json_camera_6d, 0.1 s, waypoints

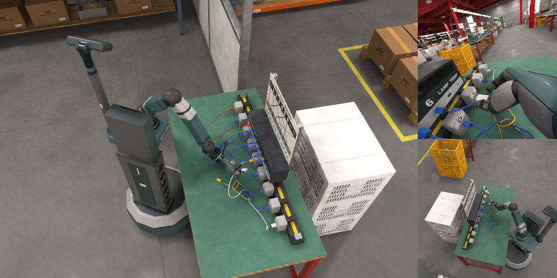R 191 177 2004, 82 21 54, 15 82 -55, 5, tips 16 32 124, 16 60 126, 7 45 62. Base. Camera 1874, -2 -60 -80
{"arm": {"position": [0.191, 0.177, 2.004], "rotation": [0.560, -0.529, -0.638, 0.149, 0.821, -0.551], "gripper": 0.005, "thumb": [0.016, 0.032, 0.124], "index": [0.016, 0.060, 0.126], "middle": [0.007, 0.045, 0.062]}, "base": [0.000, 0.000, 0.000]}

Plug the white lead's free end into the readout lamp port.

{"arm": {"position": [0.244, 0.180, 2.004], "rotation": [0.555, -0.531, -0.641, 0.129, 0.816, -0.564], "gripper": 0.000, "thumb": [0.018, 0.053, 0.117], "index": [0.020, 0.038, 0.118], "middle": [0.007, 0.045, 0.062]}, "base": [0.000, 0.000, 0.000]}
